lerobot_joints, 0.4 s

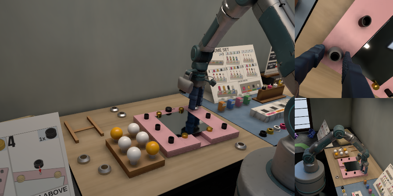R joints 8 43 96 7 44 -39, 598 -61 47, -4 9 -100, -44 89 10, 48. Torso joints 114. Base. Camera -226 569 514, 83 -40 -39, -42 -91 4
{"j1.pos": 8.1, "j2.pos": 42.6, "j3.pos": 96.2, "j4.pos": 6.6, "j5.pos": 44.4, "j6.pos": -39.3, "grip.pos": 53, "t1.pos": 114.0, "forward.pos": 0.0, "left.pos": 0.0, "turn_left.pos": 0.0}

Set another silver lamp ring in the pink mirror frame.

{"j1.pos": 3.4, "j2.pos": 41.3, "j3.pos": 92.2, "j4.pos": 7.7, "j5.pos": 48.5, "j6.pos": -35.0, "grip.pos": 63, "t1.pos": 114.1, "forward.pos": 0.0, "left.pos": 0.1, "turn_left.pos": 0.0}
